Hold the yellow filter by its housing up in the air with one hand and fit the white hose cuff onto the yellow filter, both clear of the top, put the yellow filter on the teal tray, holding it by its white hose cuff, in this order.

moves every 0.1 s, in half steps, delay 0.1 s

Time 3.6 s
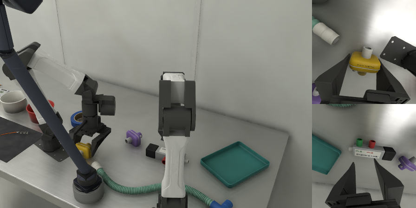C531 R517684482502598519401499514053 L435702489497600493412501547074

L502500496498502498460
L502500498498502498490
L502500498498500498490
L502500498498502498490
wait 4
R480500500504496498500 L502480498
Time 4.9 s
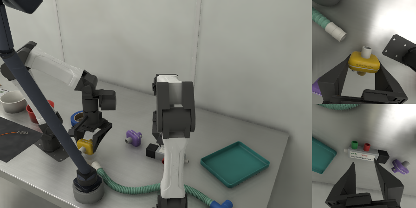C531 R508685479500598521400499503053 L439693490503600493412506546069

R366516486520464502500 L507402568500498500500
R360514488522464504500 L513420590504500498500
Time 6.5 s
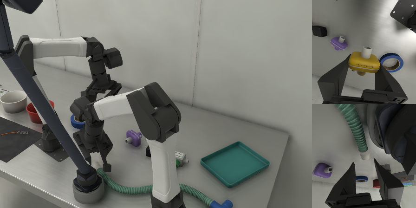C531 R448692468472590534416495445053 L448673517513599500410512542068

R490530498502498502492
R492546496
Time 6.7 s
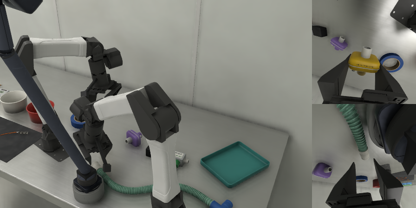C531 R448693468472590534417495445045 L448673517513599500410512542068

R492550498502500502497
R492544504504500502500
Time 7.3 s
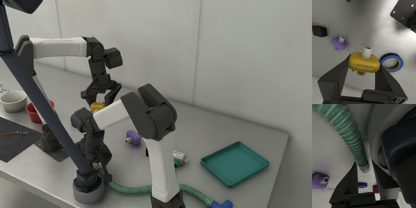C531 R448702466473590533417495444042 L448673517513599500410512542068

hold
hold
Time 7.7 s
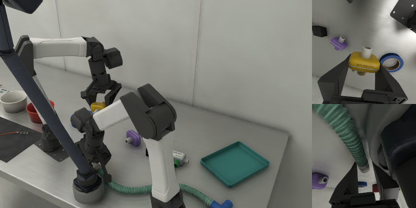C531 R447702467472590534417495444041 L448673517513599500410512542068

R500502504502500500469
hold
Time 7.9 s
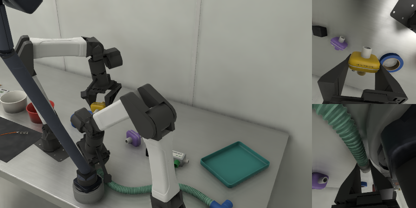C531 R448702467472590534417495444027 L448673517513599500410512542068

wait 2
R500476502
R500448504502502502500
R506410506500504508500
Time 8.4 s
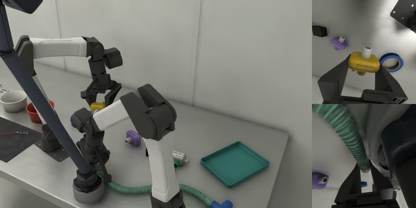C531 R447700468471589535417495444027 L448673517513599500410512542068

R514390506496508514500
R530404500490514522500 L506498496506498498500
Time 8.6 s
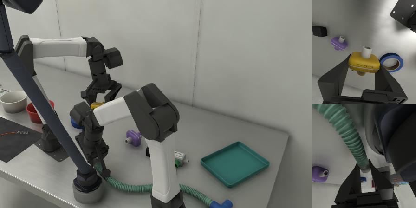C531 R447694469469588537417494445027 L448673517513599500410512542068

R540432495484518532500 L516498490512494492500
R546460493483518540500 L530496482522488482500
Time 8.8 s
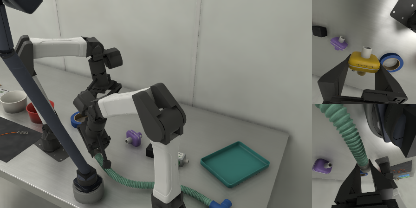C531 R449685471465586538415489448027 L448673516514599500411512543068

R540474495483518548500 L544498473528480472500
R532476502489516554500 L554496473527472464500
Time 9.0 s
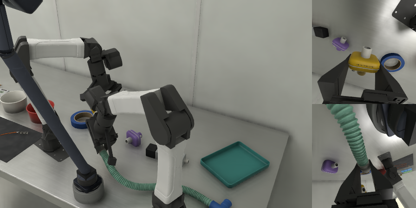C531 R455683471459584537413477456027 L450672513519598506411514544068

R524472510495516560500 L562494475525466456500
R520468514501514564500 L568490479521462450500
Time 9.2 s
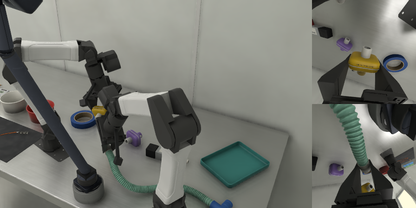C531 R459682471452580537414466461027 L453672510526596513411519542068

R520462518505512564500 L570488479515462446500
R522458522511508564500 L572486481509462444500
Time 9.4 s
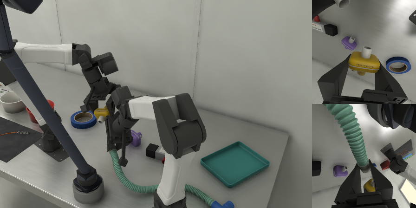C531 R463681472444573540417455466027 L456672507535592519411526537068

R524452524515506564500 L572484479505464442500
R524452524519504560500 L574480479499466440500
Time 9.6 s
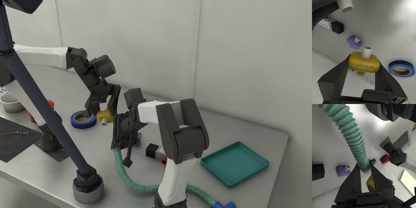C531 R467680474437564544422445469027 L460672505544587523412536532068

R522452522521500556500 L574480477495468438500
R518454520521498548500 L570478479491470440500
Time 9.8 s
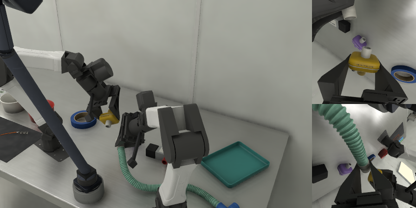C531 R469679475433557547427439470027 L462672503550583525415543529068

R512458516519496538500 L564476483487472444500
R502464510516494528500 L558474487487476452500
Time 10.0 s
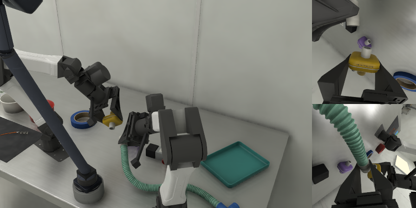C531 R472677477428549550433432469027 L465672501559577526419554524068

L548474493489480460500
L538478497492486472500
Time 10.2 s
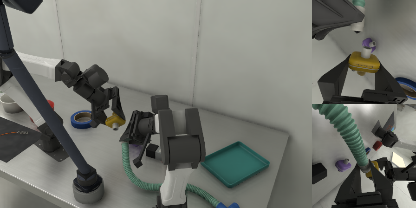C531 R472675478425543551437430467027 L468672499564571527424562519068

hold
hold
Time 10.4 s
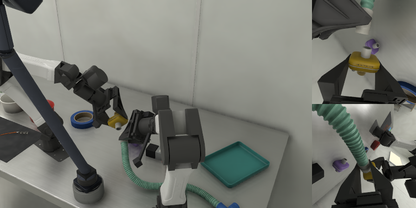C531 R472674478424540550439429464027 L471671499568568528427566516068

L512488502
R496494502
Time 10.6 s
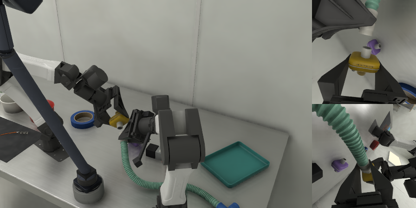C531 R472674478423539550440429464027 L472670499569567528428568515068

R486496512500500502500
R478496524500502502500
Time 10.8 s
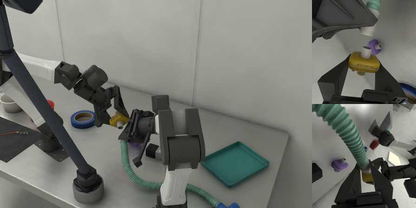C531 R471674478423539550440429464027 L472670499569567528428568514068

R477494534500504500500
R483490538500506500500
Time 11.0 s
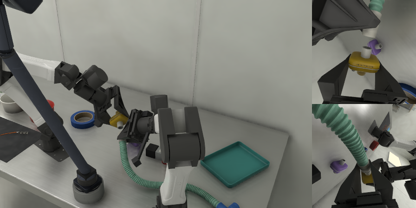C531 R470674479422540549441428464027 L472670499569567528428568514068

R491490534
hold
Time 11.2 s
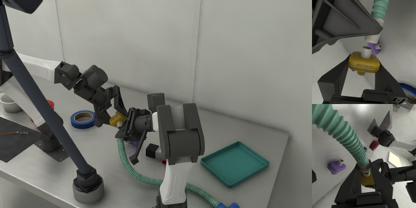C531 R468673481423540550440428464027 L472670499569567528428568514068

hold
hold
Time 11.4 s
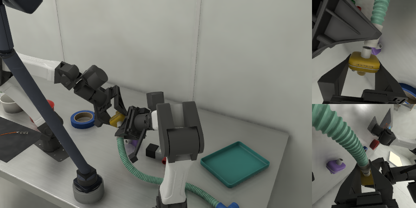C531 R468673482423540550440428465027 L472670499569567528428568514068

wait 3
R504494504500500500500
R506492502500498500500
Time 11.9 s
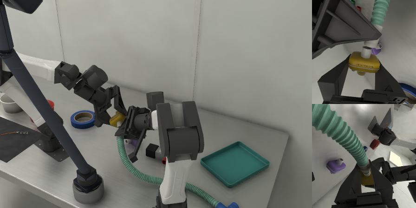C531 R468673482423540550440428465027 L472670499569567528428568514068

R506492504
R504494500498496500500
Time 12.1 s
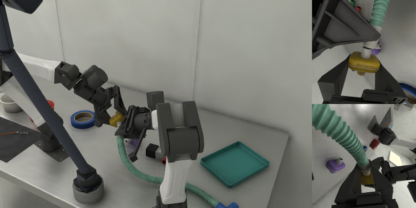C531 R469672483424540551439429465027 L472670499569567528428568514068

R500496502
R498496506
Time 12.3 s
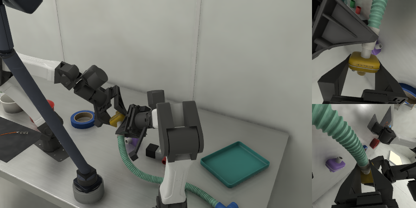C531 R469672484424540551439429465027 L472670499569567528428568514068

R498490516504498498500 L504496494496500496500
R498484524510500498500 L504500486494504498500
